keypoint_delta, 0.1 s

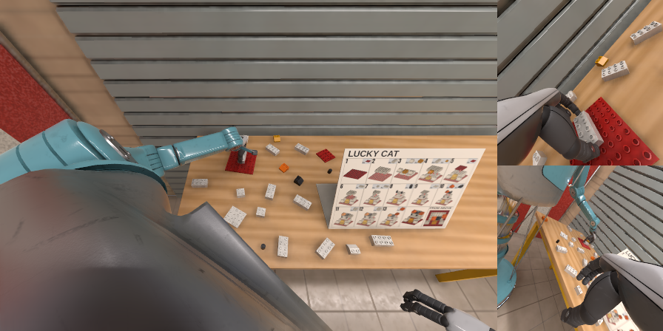R 371 509 -28, -10 98 14, -57 -17 81, 60, tips 15 10 125, 21 84 126, 4 85 125. L -29 628 552, 0 100 0, -17 0 -99, 40, tips 15 -9 125, 15 -82 126, 6 -45 63. Base. Head 45 52. Camera 661, 0 79 61, 100 0 0

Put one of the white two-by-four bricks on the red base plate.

R500500500t500500500i500500500m500500500 L500500498503500515497500485t501490500i501509500m500500500 B500500500
